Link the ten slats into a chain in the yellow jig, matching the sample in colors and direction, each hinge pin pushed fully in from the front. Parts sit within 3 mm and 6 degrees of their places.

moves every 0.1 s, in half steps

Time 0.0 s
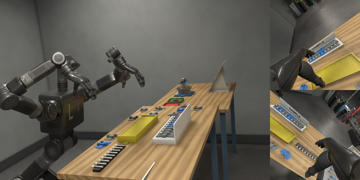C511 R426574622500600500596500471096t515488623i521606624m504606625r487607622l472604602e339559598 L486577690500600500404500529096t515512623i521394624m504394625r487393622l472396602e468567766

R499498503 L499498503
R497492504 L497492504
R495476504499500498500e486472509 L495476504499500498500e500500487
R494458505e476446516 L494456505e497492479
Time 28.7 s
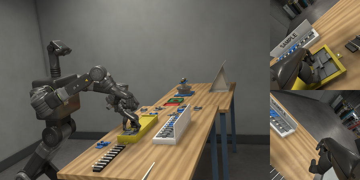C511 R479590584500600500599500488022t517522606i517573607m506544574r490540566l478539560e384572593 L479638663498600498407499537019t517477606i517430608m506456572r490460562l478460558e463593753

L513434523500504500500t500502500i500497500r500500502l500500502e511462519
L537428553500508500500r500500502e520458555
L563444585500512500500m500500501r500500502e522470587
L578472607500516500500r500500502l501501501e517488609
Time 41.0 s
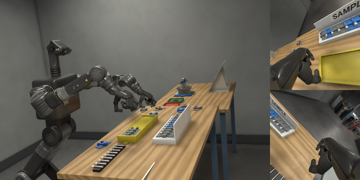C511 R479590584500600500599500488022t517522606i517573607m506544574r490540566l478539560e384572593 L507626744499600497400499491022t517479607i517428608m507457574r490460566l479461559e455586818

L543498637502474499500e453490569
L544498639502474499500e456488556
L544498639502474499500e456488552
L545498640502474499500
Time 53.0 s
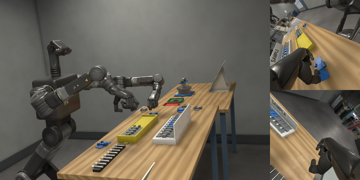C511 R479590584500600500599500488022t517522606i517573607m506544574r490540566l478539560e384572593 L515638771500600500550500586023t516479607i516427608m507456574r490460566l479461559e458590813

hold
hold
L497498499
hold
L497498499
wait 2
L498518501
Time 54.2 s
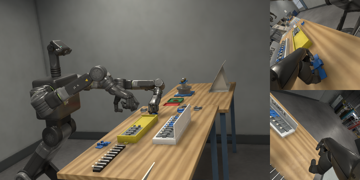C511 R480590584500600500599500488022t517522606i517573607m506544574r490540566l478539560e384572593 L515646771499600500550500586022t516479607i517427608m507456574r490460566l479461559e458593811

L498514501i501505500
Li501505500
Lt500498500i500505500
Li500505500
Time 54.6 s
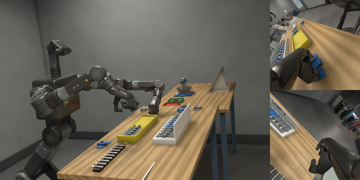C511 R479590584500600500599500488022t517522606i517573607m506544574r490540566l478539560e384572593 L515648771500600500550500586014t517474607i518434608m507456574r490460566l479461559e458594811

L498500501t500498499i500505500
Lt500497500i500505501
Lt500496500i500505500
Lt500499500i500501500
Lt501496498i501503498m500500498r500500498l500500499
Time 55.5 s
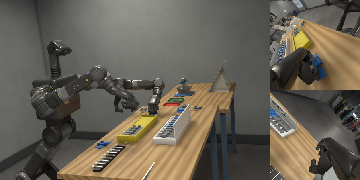C511 R480590584500600500599500488022t517522606i517573607m506544574r490540566l478539560e384572593 L514644771500600500550500587008t518470606i518438608m507456570r490460562l479460556e458593812

L484414457499472498500m500500497r500500497l500500498e487470537
L473424424502450499500m500500497r500500497l500500498
L464454397500432500500
L459482382498424501500m500500497r500499497l500499498
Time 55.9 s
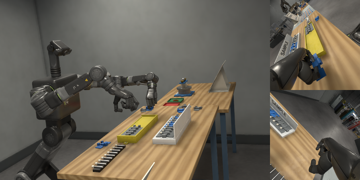C511 R479590584500600500599500488022t517522606i517573607m506544574r490540566l478539560e384572593 L509632754500600501515499599008t518470606i518438608m507456567r491460559l479460553e454589820

L459496382497422499500
L460498384497424499500m500500497l500499498
L460498388497428499500m500499498r499499499e511492486
L461498390497430499500e523500465
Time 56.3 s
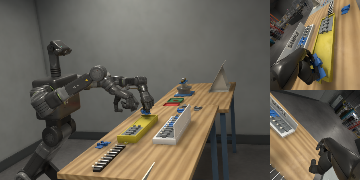C511 R479590584500600500599500488022t517522606i517573607m506544574r490540566l478539560e384572593 L502632734500600501470499595008t518470606i518438608m507456563r490459557l479459551e453589821

L460498388499428498500e532530436
L460500384499426498500t499496497i502508496r500498499l500499500e538550409
L461498381497422499500e542542383
L459496378497420499500
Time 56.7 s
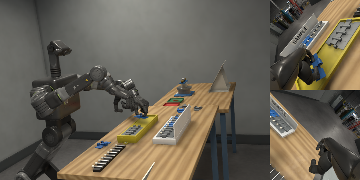C511 R479590584500600500599500488022t517522606i517573607m506544574r490540566l478539560e384572593 L494632711500600501427499569008t518470606i518438608m507455563r490457556l478458551e460596804

L463502394499430498500
L472514423501446497500
L485518459501470497500
L493514486500488500500
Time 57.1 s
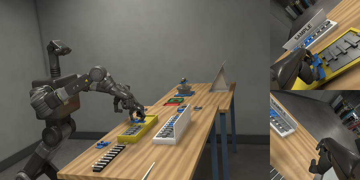C511 R479590584500600500599500488022t517522606i517573607m506544574r490540566l478539560e384572593 L489634693501600500407501536008t518470606i519438608m507455563r490457556l478458551e464600782

L498508501
hold
L499500503500500500500
hold
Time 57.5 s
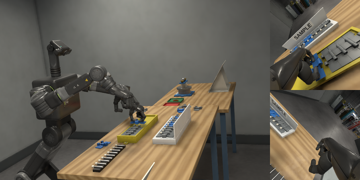C511 R479590584500600500599500488022t517522606i517573607m506544574r490540566l478539560e384572593 L489635693500600500406500535008t518470606i519438608m507455563r490457556l478458551e464600781

hold
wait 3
L500498504
hold
hold
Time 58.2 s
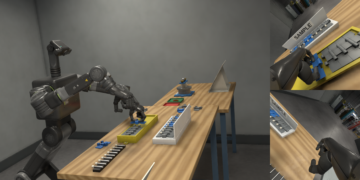C511 R479590584500600500599500488022t517522606i517573607m506544574r490540566l478539560e384572593 L489635694500600500406500535008t518470606i519438608m507455563r490457556l478458551e464600781

hold
L499506503497498499500
L499512503495496498500
L499516503
L499512503
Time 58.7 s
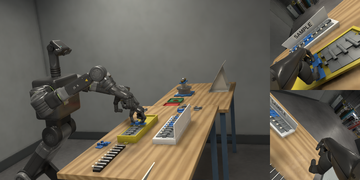C511 R479590584500600500599500488022t517522606i517573607m506544574r490540566l478539560e384572593 L489637694501600498406502534008t518470606i519438608m507455563r490457556l478458551e463602782

L503508501
L504504500
L504502498
L499504498
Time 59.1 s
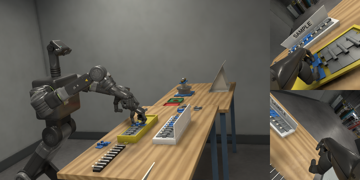C511 R479590584500600500599500488022t517522606i517573607m506544574r490540566l478539560e384572593 L490639693501600498406502534008t518470606i519438608m507455563r490457556l478458551e463603782

L497504493
L495502489499500503500
L494498487500502504500
L495496489t500497499i501506497
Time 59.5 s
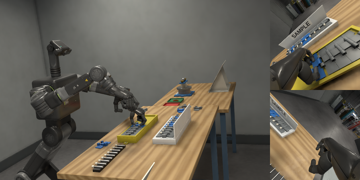C511 R479590584500600500599500488022t517522606i517573607m506544574r490540566l478539560e384572593 L489640691499600498406500534008t518470606i519438608m507455563r490457556l478458551e463603780

L496498491501502502500t500499499i500502499
L496500495501502502500t500501500i500499500
L499500498t500502500
Lt500502500i500498500
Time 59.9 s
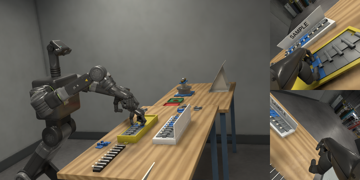C511 R479590584500600500599500488022t517522606i517573607m506544574r490540566l478539560e384572593 L488640689498600499406499535010t518471607i519437608m507455563r490457556l478458551e463603778

L501498502t500503500i500497500
Lt499505500i499495500m500500502r500501501l500501501
Li499496500m500501506r500501502l500500503
Lt500501500m500500506r500502506l500501504
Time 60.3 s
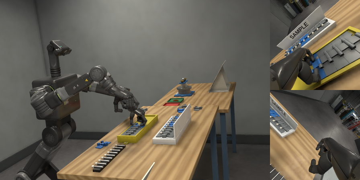C511 R479590584500600500599500488022t517522606i517573607m506544574r490540566l478539560e384572593 L489640689498600499406499535017t517476607i518432608m507456565r490458557l478459552e463603778

Lt500499500i499499500m500500506r500501504l501503504
L499484503t500499500i499499500m499500505r500501507l501502505
L499458503m499501504e510474497
L499422503t500503500i500497500r500501503
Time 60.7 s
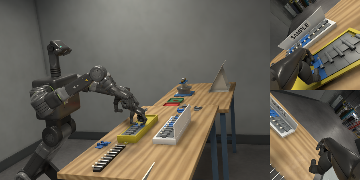C511 R479590584500600500599500488022t517522606i517573607m506544574r490540566l478539560e384572593 L489637689498600499406499535017t517475607i517431608m506456573r490460565l479461558e464601778

L499392503m500500501r500500501l500500501
L496386502i500497500r500500501l500500501
L496406502m500500501
L497442504t499501500
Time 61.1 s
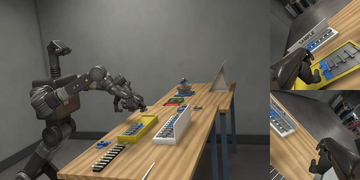C511 R479590584500600500599500488022t517522606i517573607m506544574r490540566l478539560e384572593 L488617689498600498406499535021t517478607i517427608m506456574r490460566l478461559e467592775

L499472503
hold
hold
hold
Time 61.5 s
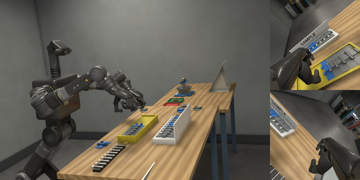C511 R479590584500600500599500488022t517522606i517573607m506544574r490540566l478539560e384572593 L489614689498600499406499535022t516479607i517427608m506457574r490460566l478461559e467590775

B499497499
B495489498
B490477496
B484465494
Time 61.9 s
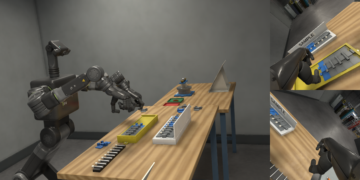C511 R475590579500600499599500487022t517522606i517573607m506544574r490540566l478539560e380572589 L485614684498600498407499536022t516479607i517427608m506457574r490460566l478461559e464590770

B480456492
B477450491
B476447490
B476447490
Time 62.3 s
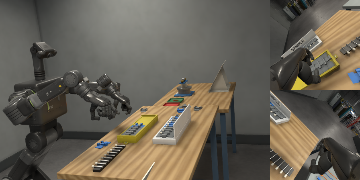C511 R453590557500600500599500484022t517522606i517573607m506544574r490540566l478539560e361572571 L466614662498600499408499539022t516479607i517427608m506457574r490460566l478461559e450590751

B477450491
B480456492
B484465493
B489476495
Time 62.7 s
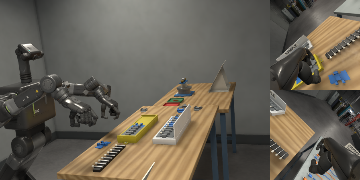C511 R438590541501600500598500482022t517522606i517573607m506544574r490540566l478539560e344572556 L453614646498600499409499541022t516479607i517427608m506457574r490460566l478461559e437590734

B495488498
hold
hold
hold
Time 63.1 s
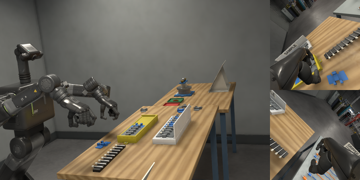C511 R437590541500600500598500482022t517522606i517573607m506544574r490540566l478539560e342572554 L452614645498600499409499541022t516479607i517427608m506457574r490460566l478461559e435590731

L494496496
hold
hold
hold
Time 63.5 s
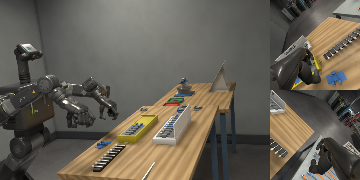C511 R435590539500600500598500482022t517522606i517573607m506544574r490540566l478539560e341572554 L451614644498600499409499541022t516479607i517427608m506457574r490460566l478461559e435590730

hold
R500496504 L495504504500484500500
L486508502500464500500
L476516500500442500500e497488453
